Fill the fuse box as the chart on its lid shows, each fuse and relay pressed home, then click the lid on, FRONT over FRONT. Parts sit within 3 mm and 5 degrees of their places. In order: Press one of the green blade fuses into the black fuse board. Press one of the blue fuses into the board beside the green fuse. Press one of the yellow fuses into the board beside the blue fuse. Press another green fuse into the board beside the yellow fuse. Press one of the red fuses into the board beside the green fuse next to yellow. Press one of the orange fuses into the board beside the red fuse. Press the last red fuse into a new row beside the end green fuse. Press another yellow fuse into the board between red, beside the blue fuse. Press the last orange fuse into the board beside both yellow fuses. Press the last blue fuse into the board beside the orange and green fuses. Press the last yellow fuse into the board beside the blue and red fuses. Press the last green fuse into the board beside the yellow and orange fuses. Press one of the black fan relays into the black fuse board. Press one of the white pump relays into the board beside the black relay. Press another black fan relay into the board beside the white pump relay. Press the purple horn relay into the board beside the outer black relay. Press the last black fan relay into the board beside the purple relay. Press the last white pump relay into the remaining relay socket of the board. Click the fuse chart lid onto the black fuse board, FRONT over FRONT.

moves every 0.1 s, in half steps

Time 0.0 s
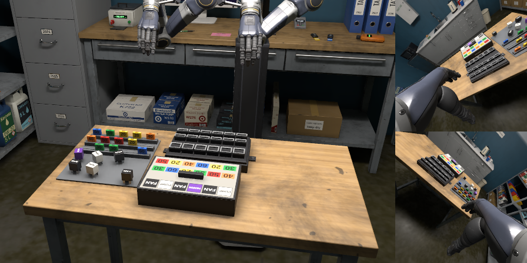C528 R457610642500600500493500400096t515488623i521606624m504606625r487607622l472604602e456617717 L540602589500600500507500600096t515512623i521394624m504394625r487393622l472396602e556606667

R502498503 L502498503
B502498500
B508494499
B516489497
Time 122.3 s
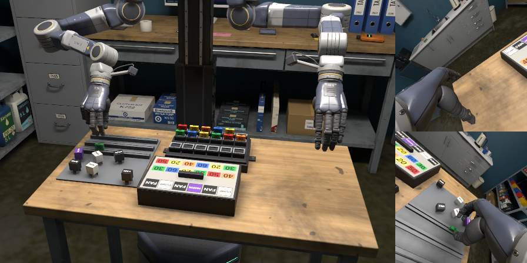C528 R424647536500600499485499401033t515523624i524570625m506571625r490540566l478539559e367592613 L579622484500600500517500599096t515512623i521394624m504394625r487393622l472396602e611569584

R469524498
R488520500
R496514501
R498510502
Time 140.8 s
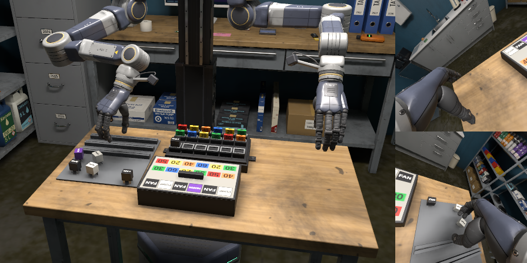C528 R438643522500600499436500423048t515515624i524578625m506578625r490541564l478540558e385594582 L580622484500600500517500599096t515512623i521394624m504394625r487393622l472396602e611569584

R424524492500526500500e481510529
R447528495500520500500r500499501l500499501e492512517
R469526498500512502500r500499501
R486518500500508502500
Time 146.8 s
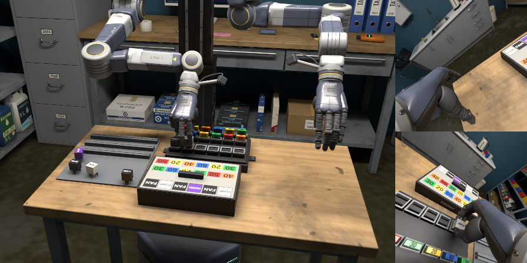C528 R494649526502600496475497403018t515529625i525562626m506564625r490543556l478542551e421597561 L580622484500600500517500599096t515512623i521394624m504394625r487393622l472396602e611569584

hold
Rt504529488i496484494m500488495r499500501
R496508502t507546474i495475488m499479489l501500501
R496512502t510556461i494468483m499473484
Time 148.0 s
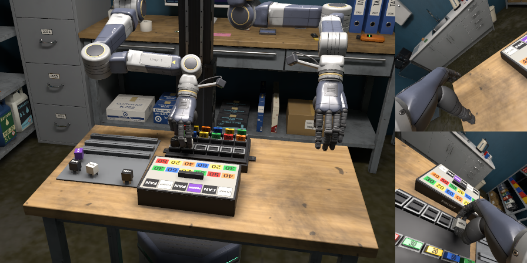C528 R494652527503600494475495403017t515531623i524562626m506564624r490543556l478541551e420599562 L580622484500600500517500599096t515512623i521394624m504394625r487393622l472396602e611569583

R495522507t504532486i497482494m499485494
R497512504t500501500i500500501m500499500
R498506502t500498500i500501500m500501500
R498496502t500498500i499502500m500502500
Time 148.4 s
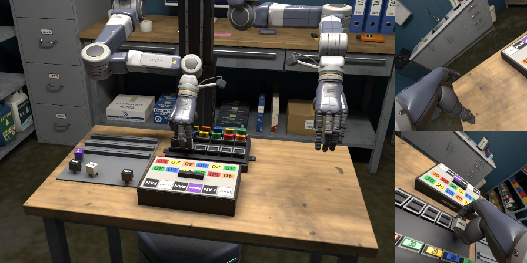C528 R493652526502600496475497403021t515528624i525564626m506565625r490543556l478541551e420599562 L579623483500600500517500599096t515512623i521394624m504394625r487393622l472396602e611569583

R496474502t500498499i500503499m500503500e499484494
R490456497t500493500i500508499m500508500r500499502l500499501e491474493
R461454477500498500500t500485500i500514499m500514500r501497503l501498505e464472501
R432464454502496500500t500488501m500510501r500498506l501499504e439472510
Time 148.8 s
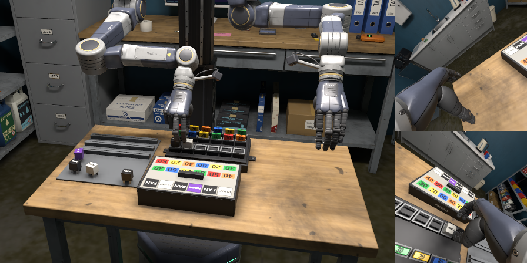C528 R488644523502600496476497403043t515517624i524574625m506576625r490541558l478540554e417594561 L580622484499600500517500599096t515512623i521394624m504394625r487393622l472396602e611568584

R414480443502494502500t500494500i499507500r500499504l501498504
R409492439502494502500l500499504
R409498439502496502500t500501500r500500502l500500504
R411500439500496502500r500500502e445488527
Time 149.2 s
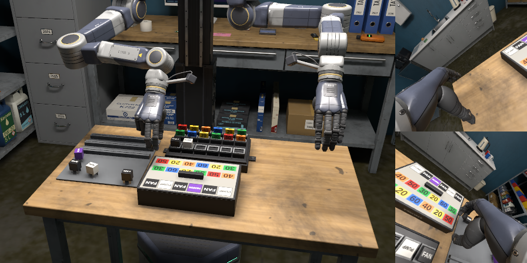C528 R471642510501600499479499402049t515515624i524578625m506579626r490540562l478539558e402591567 L579622484500600500517500599096t515512623i521394624m504394625r487393622l472396602e611569584

R414504441500494500500r500500502l501500502e453488526
R416512444500496500500r500500502e463494523
R429522453500496502500r500500502
R447528464r500500502
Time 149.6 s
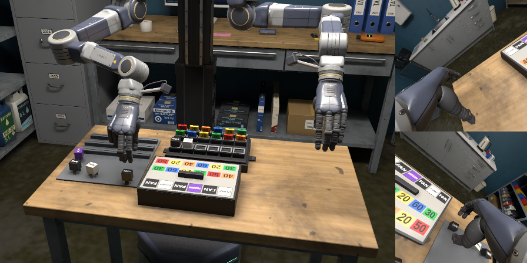C528 R452646497500600500483499401048t515515624i524578625m506579626r490540565l479539560e394590571 L579622484500600500517500599096t515512623i521394624m504394625r487393622l472396602e611569584

R467526482500498500500
R485520494
R494516501
R498512502
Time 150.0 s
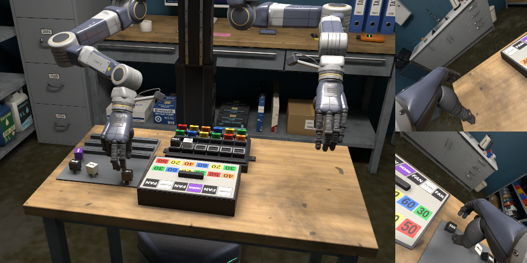C528 R449650495500600500484500401048t515515624i524578625m506579626r490540566l479539560e393592573 L580622484500600500517500599096t515512623i521394624m504394625r487393622l472396602e611569584

R498506502
hold
hold
R500508502500496500500t500505500i500495500m500495500
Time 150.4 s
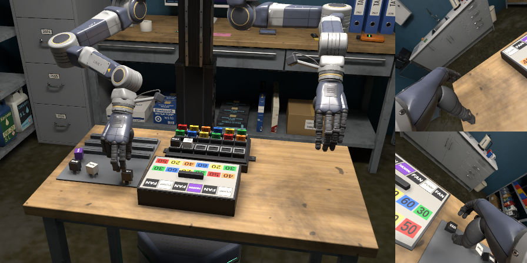C528 R449651495500600499484499401048t515515624i524578625m506578626r490540566l479539560e393592573 L579622484500600500517500599096t515512623i521394624m504394625r487393622l472396602e611569584

R502518504500492500500
R502524504500492500500i500495500m500495500
R502526502500494500500t500504500i500495500m500495500e506506499
R502526502500496500500i500496500m500495500e506504497
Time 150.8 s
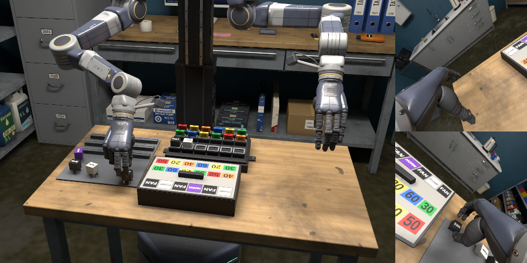C528 R450657495500600500489500401036t515521624i524571625m506571626r490540566l479539560e393594574 L579622484500600500517500599096t515512623i521394624m504394625r487393622l472396602e611569584

R501522504500496500500t500503500i500495500m500495500
R499516504t500503500i500495500m500494500
R498508502t500504500i500495500m500495500
Ri500495500m500494500
